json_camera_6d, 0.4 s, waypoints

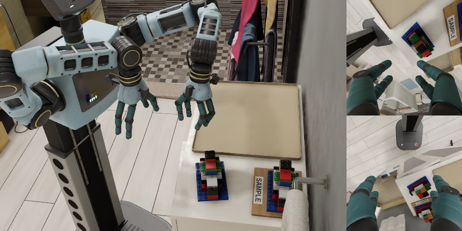R -101 9 1211, 8 76 64, 55 -57 61, 112, tips 19 -66 131, 19 66 131, -19 66 131, -19 -66 131. L 61 12 1290, -11 87 49, 71 41 -57, 50, tips 18 33 131, 19 -33 131, -19 -33 131, -19 33 131. Base. Camera 1062, -8 -76 -64
{"right": {"position": [-0.101, 0.009, 1.211], "rotation": [-0.831, -0.305, 0.465, 0.550, -0.573, 0.607], "gripper": 0.112, "thumb": [0.019, -0.066, 0.131], "index": [0.019, 0.066, 0.131], "middle": [-0.019, 0.066, 0.131], "ring": [-0.019, -0.066, 0.131]}, "left": {"position": [0.061, 0.012, 1.290], "rotation": [0.691, -0.286, 0.664, 0.715, 0.407, -0.569], "gripper": 0.050, "thumb": [0.018, 0.033, 0.131], "index": [0.019, -0.033, 0.131], "middle": [-0.019, -0.033, 0.131], "ring": [-0.019, 0.033, 0.131]}, "base": [0.000, 0.000, 0.000]}

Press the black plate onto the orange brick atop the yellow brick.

{"right": {"position": [-0.101, 0.009, 1.210], "rotation": [-0.831, -0.305, 0.466, 0.550, -0.573, 0.607], "gripper": 0.112, "thumb": [0.019, -0.066, 0.131], "index": [0.019, 0.066, 0.131], "middle": [-0.019, 0.066, 0.131], "ring": [-0.019, -0.066, 0.131]}, "left": {"position": [0.059, 0.008, 1.292], "rotation": [0.692, -0.286, 0.663, 0.714, 0.412, -0.566], "gripper": 0.051, "thumb": [0.018, 0.033, 0.131], "index": [0.019, -0.033, 0.131], "middle": [-0.019, -0.033, 0.131], "ring": [-0.019, 0.033, 0.131]}, "base": [0.000, 0.000, 0.000]}
